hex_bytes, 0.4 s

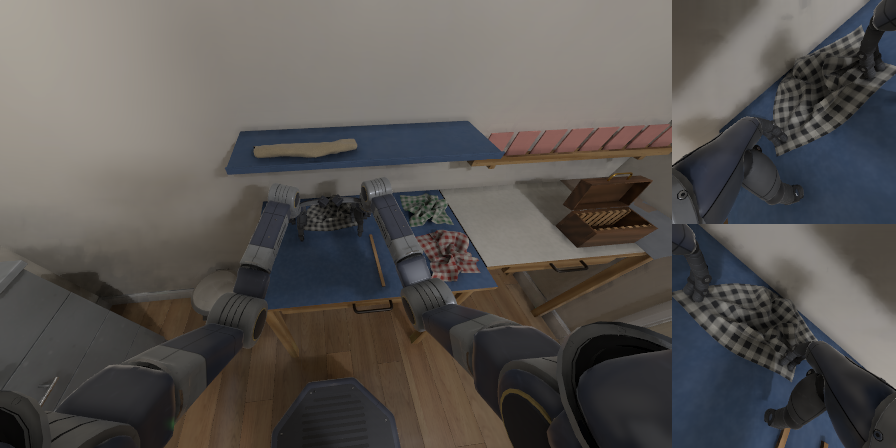R 78 619 533, 0 98 -19, -14 18 97, 70, tips 15 5 124, 24 90 125, 6 90 125, -10 40 66, -21 39 60. L -120 619 514, 4 98 -18, 6 -18 -98, 69, tips 15 -5 125, 24 -89 125, 7 -89 125, -10 -40 66, -21 -39 60. Base. Head -6 49. Camera 1442, 0 75 66, 100 0 0

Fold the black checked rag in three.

80080080080080080043780080080080080080080080080080080080080080080080080080080080080044A8008008008008008007FA7F67F48008008008008008008008B5800800800
